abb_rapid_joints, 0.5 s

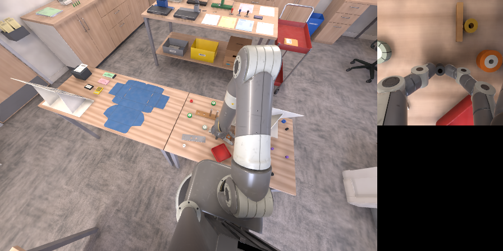R joints -19 48 -2 133 22 -16 100, 457 95 825, 24 -2 -97, -10 -99 0, 13, tips 0 -19 175, 30 121 161, 0 17 177, -30 122 159. Torso joints 872. Base. Camera 2 177 1722, 45 15 -88, 31 -95 0
MoveAbsJ [-18.5,48.0,-1.5,133.0,22.0,-16.4,99.7], vmax, fine, tool0;
g_MoveTo 12.6;
Set_thumb [0.0,-19.2,175.2];
Set_index [30.3,120.5,160.8];
Set_middle [0.0,16.7,177.4];
Set_ring [-30.3,122.3,158.9];
Set_torso [871.5];
Set_base [0.0,0.0,0.0];

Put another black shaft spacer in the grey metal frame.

MoveAbsJ [-21.0,41.6,-5.8,136.3,27.7,-11.6,101.6], vmax, fine, tool0;
g_MoveTo 0.0;
Set_thumb [0.0,-14.3,173.9];
Set_index [30.3,108.1,169.7];
Set_middle [0.0,8.6,174.3];
Set_ring [-30.3,106.8,169.7];
Set_base [0.1,0.0,0.0];
